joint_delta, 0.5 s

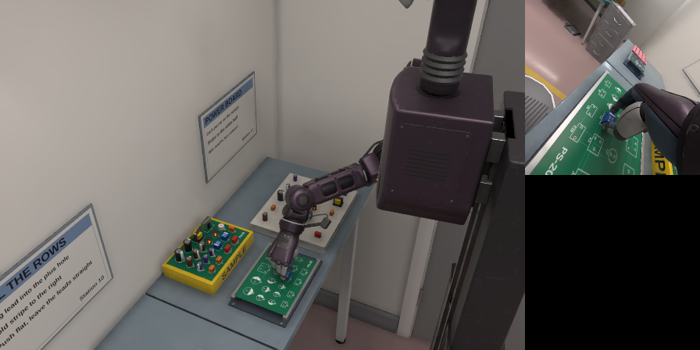R joints 6 32 -41 96 58 -55 -55, 326 -62 832, 0 1 -100, 16 99 1, 5, tips 12 27 104, 13 52 105, 6 38 52, -9 36 47, -18 36 43. Torso joints 839. Base. Camera 63 790 1792, 28 -76 -59, -94 -33 -3

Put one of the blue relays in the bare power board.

R500499500499501501499512t500491500i500509500m500500504r500500502l501499502 B500500500
